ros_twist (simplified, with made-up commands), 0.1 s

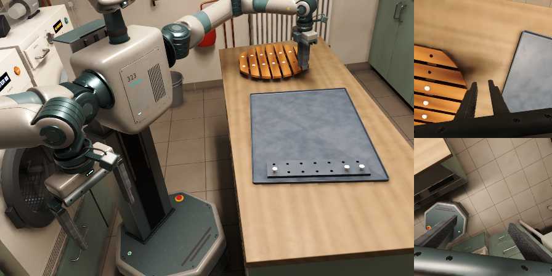R 403 -450 243, 0 0 -100, 0 -100 0, 128. L 415 673 93, 0 0 -100, 79 -61 0, 28. Base. Camera 901 -672 791, -51 62 -60, 82 56 -12

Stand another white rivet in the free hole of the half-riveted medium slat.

right_twist: {linear: {x: 0.000, y: 0.000, z: 0.000}, angular: {x: 0.00, y: 0.00, z: 0.00}}
right_gripper: {position: 0.128}
left_twist: {linear: {x: 0.132, y: -0.194, z: 0.001}, angular: {x: 0.00, y: 0.00, z: 0.00}}
left_gripper: {position: 0.028}
cmd_vel: {linear: {x: 0.000, y: 0.000}, angular: {z: 0.00}}
